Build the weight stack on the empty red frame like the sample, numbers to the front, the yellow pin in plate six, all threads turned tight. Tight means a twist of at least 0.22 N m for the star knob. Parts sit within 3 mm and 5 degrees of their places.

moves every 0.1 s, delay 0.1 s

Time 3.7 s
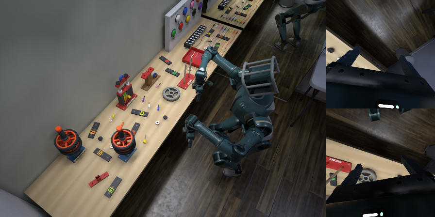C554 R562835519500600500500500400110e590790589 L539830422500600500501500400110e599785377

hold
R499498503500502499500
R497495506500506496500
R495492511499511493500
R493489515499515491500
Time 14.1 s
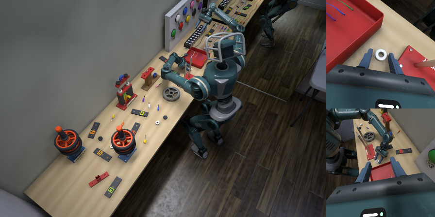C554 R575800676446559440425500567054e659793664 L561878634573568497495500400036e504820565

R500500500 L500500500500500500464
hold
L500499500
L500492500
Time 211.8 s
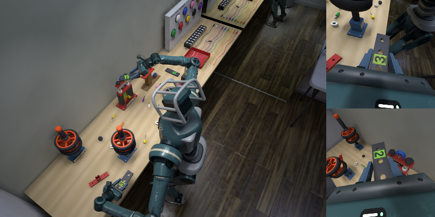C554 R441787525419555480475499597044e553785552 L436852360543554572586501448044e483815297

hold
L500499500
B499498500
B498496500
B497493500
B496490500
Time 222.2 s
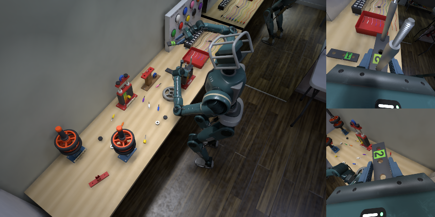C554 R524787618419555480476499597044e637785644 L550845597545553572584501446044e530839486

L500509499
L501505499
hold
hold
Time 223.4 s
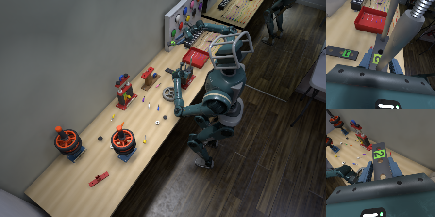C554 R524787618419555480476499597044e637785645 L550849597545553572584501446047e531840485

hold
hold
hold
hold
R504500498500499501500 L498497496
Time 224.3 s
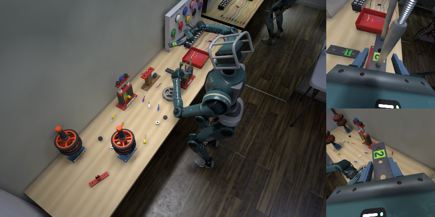C554 R528789616420555476471499596044e641786644 L547845593545553572584501446066e529839483

R534513480499482500500 L479488467500496500500
R536514478499480500500 L474494460500493500500
R539516475500478501500 L470499454500490499500
R539516476500478501500e520513488 L468503452500488499500
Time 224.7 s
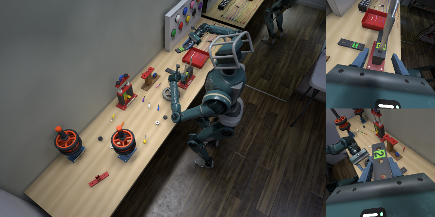C554 R545796606431555453444500583044e655791638 L537840576539553575588501453066e525840464

R538515478500479500500e517511489 L467506451500486500500e504502443
R534513481500482500500e514509490 L468508452500485500497
R530513483499486499500e514506490 L468509451500485500500
R524510487499490499500 L468510451500485500496
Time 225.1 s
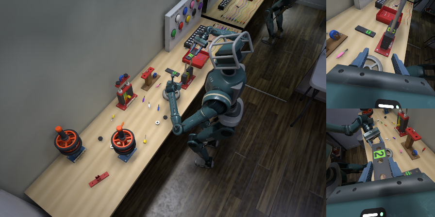C554 R561802597447555435422500563044e662795633 L523842554522553582596501474063e530841439

R517507491500493500500 L467510451500485500500
R510503495500495500500 L468511451499485499497
R504501498 L469511451499485499500
L469512450499485500500
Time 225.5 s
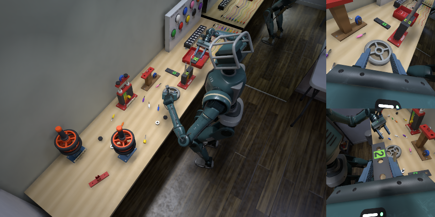C554 R567805594454555430417500556044e665796632 L510846535505553584600500494056e536838423

L470512450500486500500
L472511454500488500500
L475511458499489500500
L481509467499492500497
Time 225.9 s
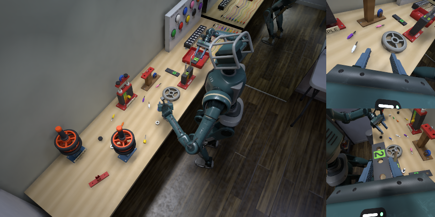C554 R567805594454555430417501555044e665796632 L496852511486554583599500517056e548827403

L488506477500495500497
L493504487500497500497
L497502495500499500497
L499500499500500500497
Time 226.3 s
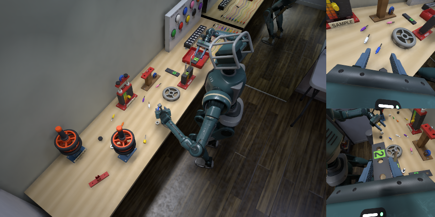C554 R567805594454555430417501555044e665796632 L492854502480554581597500524056e551824400

L500500501500500500497
hold
hold
hold
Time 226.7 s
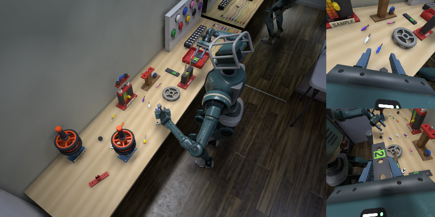C554 R567805594454555430417501555044e665796632 L491854502480554581597500524053e551824400

hold
hold
R500498499
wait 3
R495500502
R486501505499500501500
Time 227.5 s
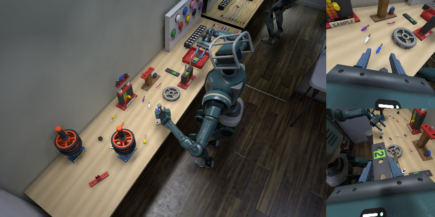C554 R567805594454555430417501555044e664795632 L491854502480554581597500524053e551824400

R478501508
R472502509
R472504509499500501500
R476508508
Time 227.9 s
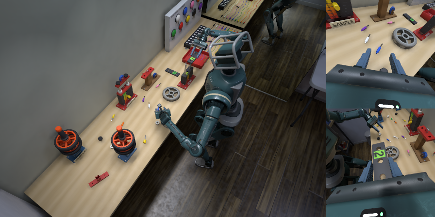C554 R556807597454554430416501555044e654791638 L491854502480554581597500524053e551824400

R485512505
R494516502
R499517500
R501515500
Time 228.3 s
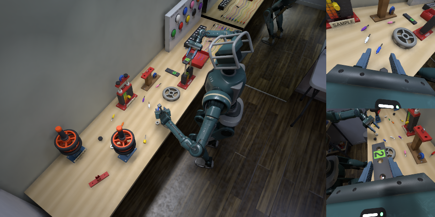C554 R551813599454554430417500555044e651790640 L491854502480554581597500524053e551824400

R501515500
R500518500
R500526500499500500500
R500535501
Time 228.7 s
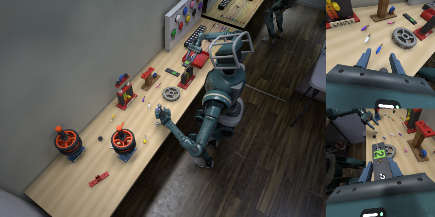C554 R551820599454554430417500555044e652790640 L491854502480554581597500524053e551824400

R499540501
R499539501
R499532501
R499523501
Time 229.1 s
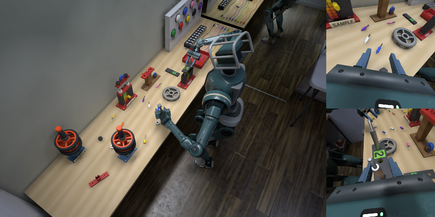C554 R551839599454554429416501555044e648790641 L492854502480554581597500524053e551824400

R500515501
R499510501
R499506500499500501500
hold
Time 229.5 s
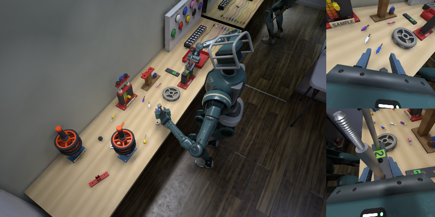C554 R551846599454554429416501554044e646790642 L492854502480554581597500524053e551824400

hold
hold
R499499501500500500518
R500498501500500500522
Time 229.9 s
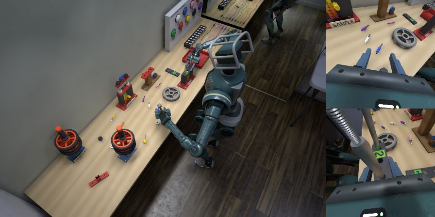C554 R551846599454553429416501554045e646790642 L491854502480554581597500524053e551824400

hold
hold
hold
R501499501
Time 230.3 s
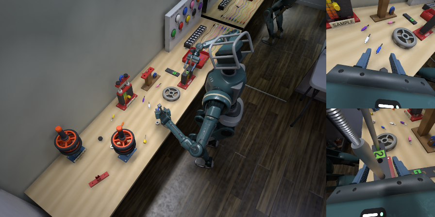C554 R551846599454553429416501554066e646790642 L491854502480554581597500524053e551824400

R504494506
R508488511
R511483516501502500500
R513479520502504499500
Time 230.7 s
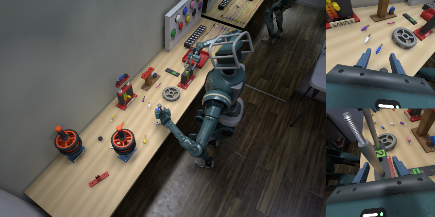C554 R553842602454553429416501555066e652790640 L491854502480554581597500524053e551824400

R517473524505509496500
R521466527508515493500
R520460529510519490500e531500479
R516456530510522488500e519499486
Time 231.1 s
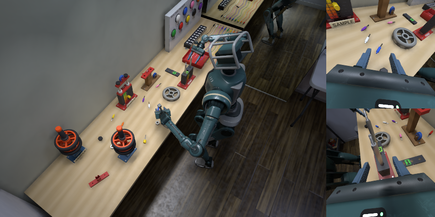C554 R561829614447563443427501569066e666789631 L492854502480554582597500524053e551824400

R503454529510524487500e501496500 L500500500
R488457525509524486500
R468473516507525485500
R454494508506525484500
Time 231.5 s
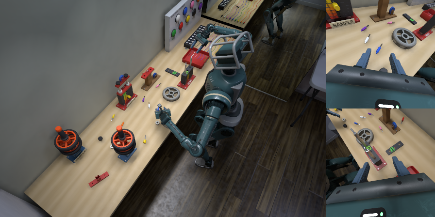C554 R560810626447580474456500590066e658786637 L492854502480554581597500524053e551824400

R450512503504525485500
R452525500503526485500
R457535499501526485500
R461541500500526485500
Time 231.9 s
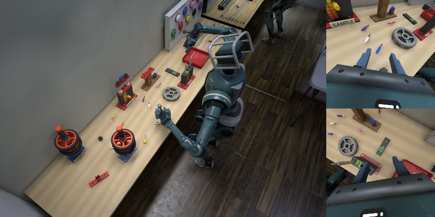C554 R541814627460591495488500599066e633786645 L492854502480554581597500524053e551824400

R465547500499526485500
R469551500497525485500e445511495
R473554502495524486500e453512492
R477554503495522488500e460514490
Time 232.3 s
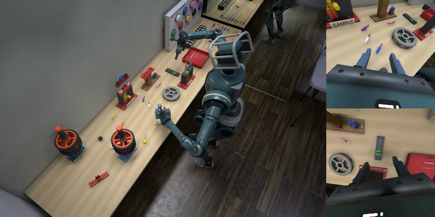C554 R525834626482598505527500596066e606791645 L492854502480554581597500524053e551824400

R483551503495519490500
R487545503496515493500
R491533503498509496500
R494521503499504499500
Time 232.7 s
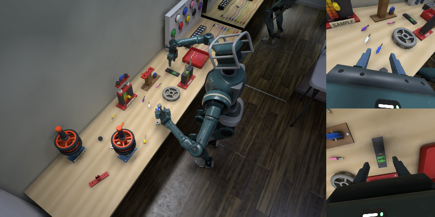C554 R517858628500600501555499583066e590799640 L491854502480554581597500524053e551824400

R498510502
R500503500500500500500
hold
R500500500
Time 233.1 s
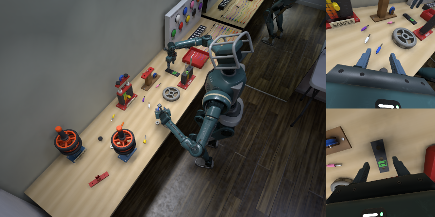C554 R516862628500600500557499582066e589800640 L492854502480554581597500524053e551824400

R500502500
R501508500
R501516499
R501524499499499500500
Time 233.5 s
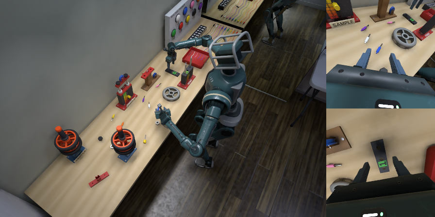C554 R516863628500600500557499582066e590801640 L492854502480554581597500524053e551824400

R501529498
R500528498500499500500
R500524499
R500517500
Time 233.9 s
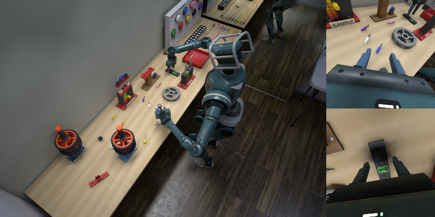C554 R516876627501600500556500583066e589806638 L492854502480554581597500524053e551824400

R500511500
R500505500
hold
hold
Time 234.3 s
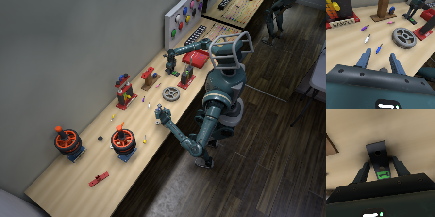C554 R516880628501600500556500583066e588807637 L492854502480554581597500524053e551824400

R500501500500500500463
hold
hold
R500500500500500500460
R500500500500500500460
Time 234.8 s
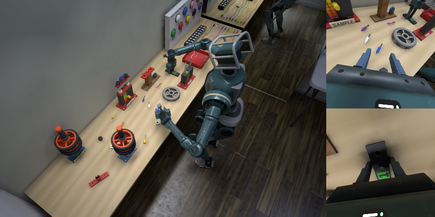C554 R516881628501600500556500583049e588808637 L492854502480554581597500524053e551824400

R500500500500500500490
R500500500500500500490
R500499500500500500490
R500493500
R500486500
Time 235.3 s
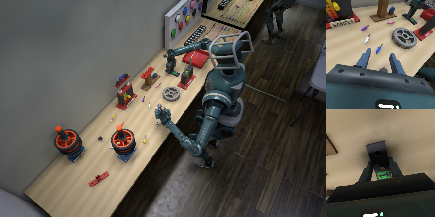C554 R516880627501600500556500583044e588808637 L491854502480554581597500524053e551824400

R500481500500503500500
R500480500500506500500
R499484500499511500500
R500488500499516500500
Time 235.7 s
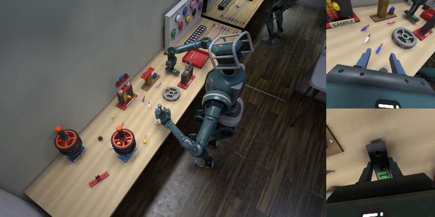C554 R516873628500600500563500577044e589805639 L492854502480554581597500524053e551824400

R500490499500520500500
R499489498500522500500
R498490496500522500500
R497492495500522500500
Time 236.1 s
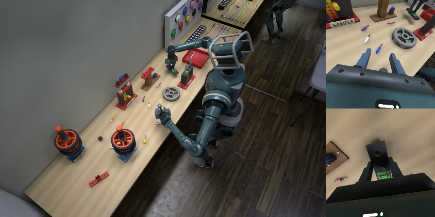C554 R516869627500600500585500553044e590804639 L491854502480554581597500524053e551824400

R497496494499522499500
R497500494499523499500
R499505496500523500500
R500507497500522500500
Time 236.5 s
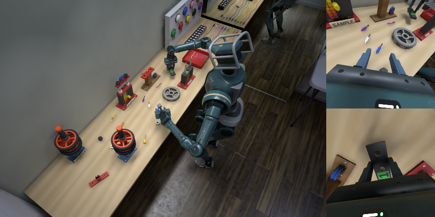C554 R515870625500600499598500521044e588805638 L491854502480554581597500524053e551824400

R501507498500520500500
R501506499500519500500
R501505499499516500500
R501504499499513500500
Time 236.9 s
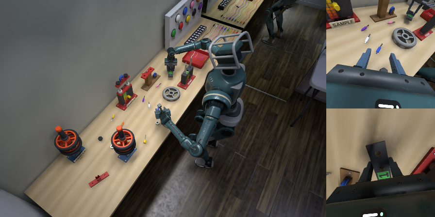C554 R515873624500600499600500492044e588807638 L491854502480554581597500524053e551824400

R501503499500509500500
R501502500500506500500
hold
hold
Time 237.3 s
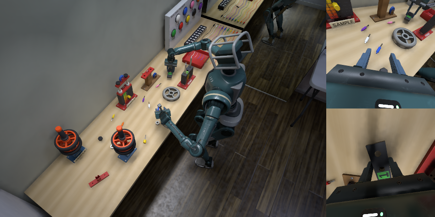C554 R516875624500600499598500482044e589808637 L491854502480554581597500524053e551824400

hold
R500499499500500501500
R500501499
R500503500
R500504500
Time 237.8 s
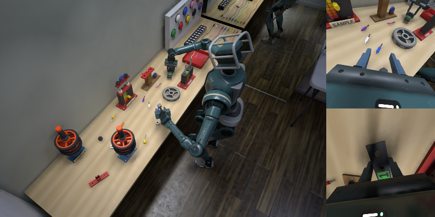C554 R516876624499600500598501482044e589808637 L492854502480554581597500524053e551824400

R500504499e499499500
R500504499e499498500
R500503500
R500503500
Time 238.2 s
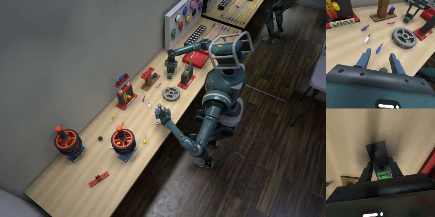C554 R515878624499600500598501482044e589808637 L491854502480554581597500524053e551824400

R500504500
R500504500
R500504500
R500503500
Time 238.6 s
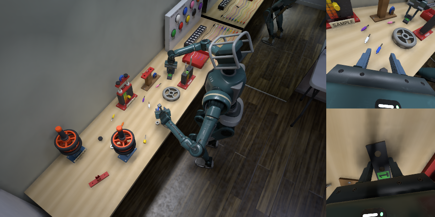C554 R515881624499600500598501482044e588809637 L492854502480554581597500524053e551824400

R500498500
hold
hold
hold
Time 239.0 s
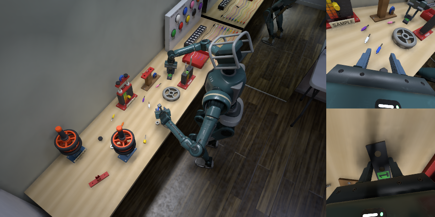C554 R515881624499600500598501482044e588809637 L492854502480554581597500524053e551824400

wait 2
R500499499500501500518
R500499499500501500522
R501499500500500500500
hold
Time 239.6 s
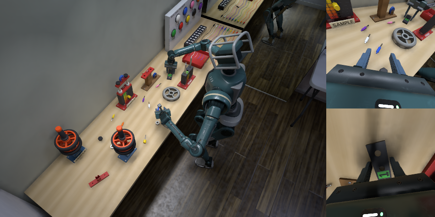C554 R515880624499600500598501481061e588809637 L492854502480554582597500524053e551824400

hold
R500499500
R500491500
R500483500500499500500
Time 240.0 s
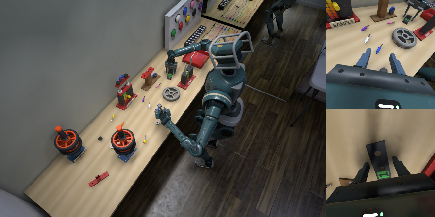C554 R516880624499600500598501481066e588809637 L492854502480554581597500524053e551824400

R500483500501493500500
R500487500503487500500
R500492501504480500500
R500493501505474500500
